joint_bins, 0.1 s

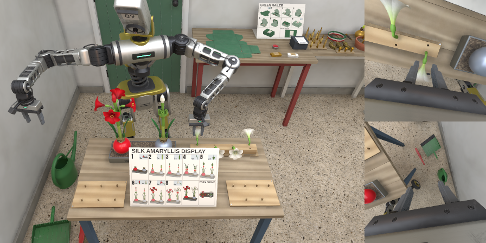R joints 110 122 -103 105 -99 97 11, 191 -584 270, 0 0 -100, -45 -89 0, 64. L joints 71 55 -100 112 67 -68 -134, 385 221 128, 6 -2 -100, -27 -96 0, 32. Torso joints 466. Base. Camera 1397 -250 1254, -68 25 -68, 32 95 3

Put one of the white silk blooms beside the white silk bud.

128 128 128 128 128 128 128 148 128 128 128 128 128 128 128 73 128 128 128 128
